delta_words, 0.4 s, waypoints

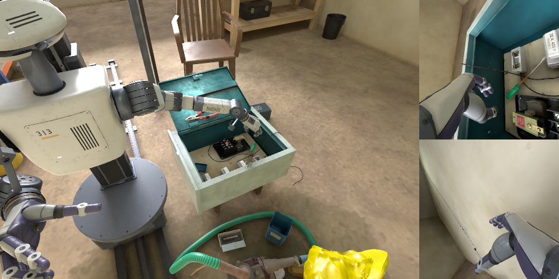R -219 329 126, 100 -1 -7, -7 -41 -91, 96, tips 15 -12 123, 21 106 124, 4 106 125, -13 107 122, -28 104 102. L 222 868 901, 10 92 38, -89 -9 44, 31, tips 15 -24 124, 23 -70 125, 7 -70 125, -10 -40 66, -22 -39 59. Base. Camera 1200, -2 71 70, 100 2 0

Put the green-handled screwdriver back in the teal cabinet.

R right 0 L right 5 down 67 near 12 ccw 1t500500500i500499500m500500500r500500500l500500500
